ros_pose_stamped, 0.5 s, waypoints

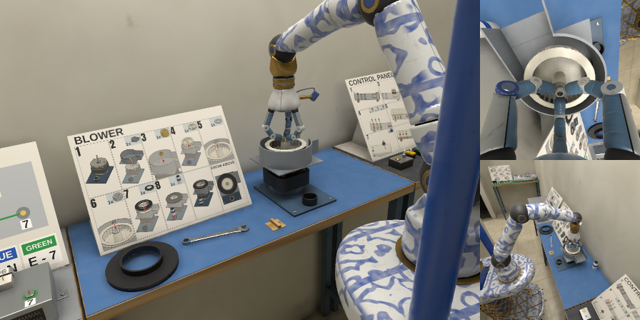R 540 94 987, -1 0 -100, -79 61 1, 18, tips 0 -17 132, 14 9 133, -15 8 133. Base. Camera -359 518 1351, 88 -28 -39, -33 -94 -7
pose: {position: {x: 0.5396, y: 0.0940, z: 0.9872}, orientation: {x: 0.442, y: -0.897, z: -0.001, w: 0.007}}
gripper: {position: 0.0183}
thumb: {thumb_x: 0.0000, thumb_y: -0.0172, thumb_z: 0.1325}
index: {index_x: 0.0145, index_y: 0.0087, index_z: 0.1325}
middle: {middle_x: -0.0152, middle_y: 0.0083, middle_z: 0.1326}
base: {forward: 0.0000, left: 0.0000, turn_left: 0.000}

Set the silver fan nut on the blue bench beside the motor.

pose: {position: {x: 0.5397, y: 0.0941, z: 0.9840}, orientation: {x: 0.442, y: -0.897, z: -0.001, w: 0.006}}
gripper: {position: 0.0101}
thumb: {thumb_x: 0.0000, thumb_y: -0.0122, thumb_z: 0.1325}
index: {index_x: 0.0105, index_y: 0.0058, index_z: 0.1325}
middle: {middle_x: -0.0102, middle_y: 0.0063, middle_z: 0.1326}
base: {forward: 0.0001, left: 0.0001, turn_left: 0.000}
